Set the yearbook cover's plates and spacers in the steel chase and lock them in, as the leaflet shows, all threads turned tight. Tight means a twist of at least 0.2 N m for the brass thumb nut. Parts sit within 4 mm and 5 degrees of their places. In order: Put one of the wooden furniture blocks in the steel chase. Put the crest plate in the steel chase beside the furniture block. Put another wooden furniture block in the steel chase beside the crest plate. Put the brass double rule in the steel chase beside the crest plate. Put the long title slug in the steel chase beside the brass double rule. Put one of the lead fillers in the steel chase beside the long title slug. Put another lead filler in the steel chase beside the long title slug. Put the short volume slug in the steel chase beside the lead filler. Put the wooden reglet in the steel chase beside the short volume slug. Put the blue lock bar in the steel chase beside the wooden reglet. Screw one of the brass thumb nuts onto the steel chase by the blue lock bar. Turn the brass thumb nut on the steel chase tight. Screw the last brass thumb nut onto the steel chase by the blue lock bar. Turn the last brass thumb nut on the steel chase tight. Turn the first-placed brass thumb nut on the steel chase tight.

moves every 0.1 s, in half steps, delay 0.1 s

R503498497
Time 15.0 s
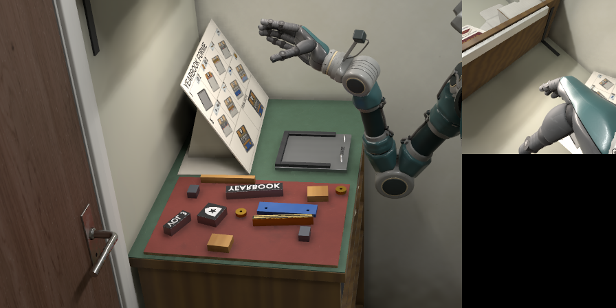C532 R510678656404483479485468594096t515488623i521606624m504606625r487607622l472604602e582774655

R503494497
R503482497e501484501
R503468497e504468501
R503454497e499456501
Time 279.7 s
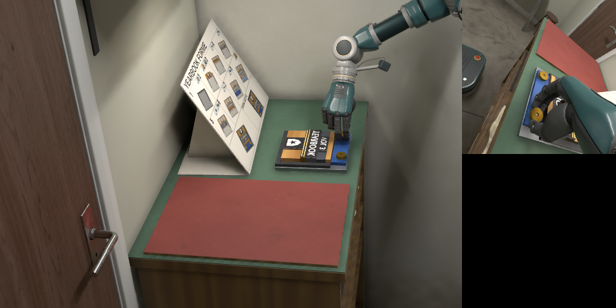C532 R555767692501600500448501415017t514527624i524560624m506560625r490540563l479539557e636677708

R504500498500588500500r500500497l501500498
R504500498500576500500m500490496r500500497l500500498e535476495
R504500498500568500500r500500497l500500498
R504500498500554500500
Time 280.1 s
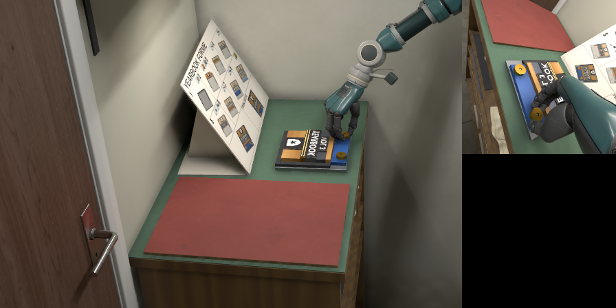C532 R555767692500600500409500458017t513527624i524559625m506560625r490540560l479540554e644671706

R504502498501542499500t504515496m499490496r500501497l500501498
R504502498500536497500
R506502497500534497500
R506502497500534497500t506515496r499501499l500501499
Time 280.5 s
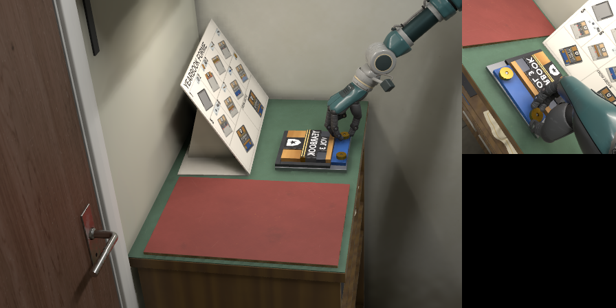C532 R555767692500600499401500484017t513528624i524559625m506561626r490541557l479541552e644668706

R506504497500536497500
R507504496500542497500
R507504496500552497500i498494497r500502499l500500499
R505504494500560497500
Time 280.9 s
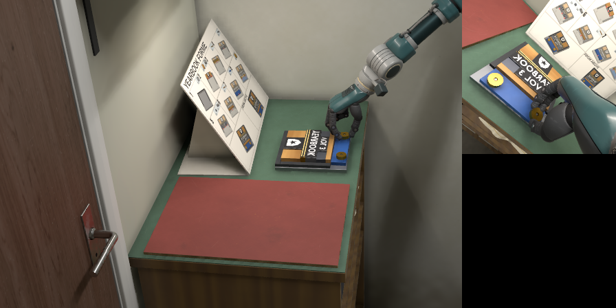C532 R555767693500600499401500514017t515529624i524560625m506561626r490542556l478542551e646670706

R505504494500564497500
R505502494500580497500
R504502493498598496500i499491497
R504502493498608496500t501512497
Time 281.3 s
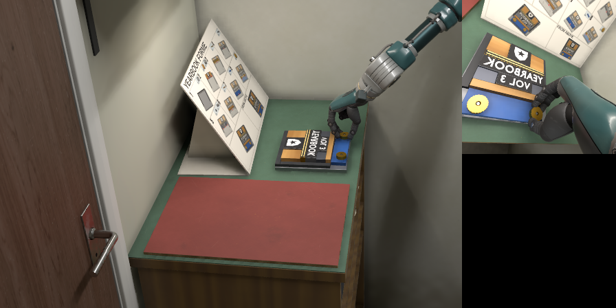C532 R555766693500600499425501566017t516529624i524561625m505561626r490543556l478542551e640676707

R504502493500610497500
R504502493500612497500
R504502493500612497500
R503502491498610496500
